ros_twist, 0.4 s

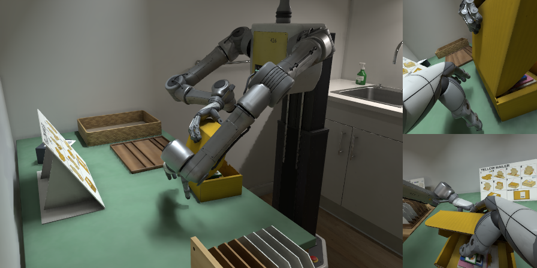R 488 141 993, 14 69 -71, 99 -15 4, 79, tips 11 4 134, 25 97 135, 7 100 135, -10 102 131. L 624 182 852, -27 -14 -95, 7 98 -16, 104, tips 9 10 133, 25 -113 135, 7 -112 135, -12 -113 131. Base. Camera 1070 1127 1396, -46 -83 -33, -88 48 0

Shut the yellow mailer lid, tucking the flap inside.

right_twist: {linear: {x: -0.035, y: 0.006, z: -0.053}, angular: {x: -0.09, y: -0.66, z: 0.02}}
right_gripper: {position: 0.063}
right_thumb: {thumb_x: 0.000, thumb_y: 0.003, thumb_z: -0.001}
right_index: {index_x: 0.000, index_y: 0.000, index_z: 0.000}
right_middle: {middle_x: -0.003, middle_y: -0.004, middle_z: 0.000}
right_ring: {ring_x: -0.001, ring_y: -0.008, ring_z: 0.002}
left_twist: {linear: {x: 0.000, y: 0.000, z: 0.000}, angular: {x: 0.00, y: 0.00, z: 0.00}}
left_gripper: {position: 0.104}
left_thumb: {thumb_x: 0.000, thumb_y: 0.000, thumb_z: 0.000}
left_index: {index_x: 0.000, index_y: 0.000, index_z: 0.000}
left_middle: {middle_x: 0.000, middle_y: 0.000, middle_z: 0.000}
left_ring: {ring_x: 0.000, ring_y: 0.000, ring_z: 0.000}
cmd_vel: {linear: {x: 0.000, y: 0.000}, angular: {z: 0.000}}
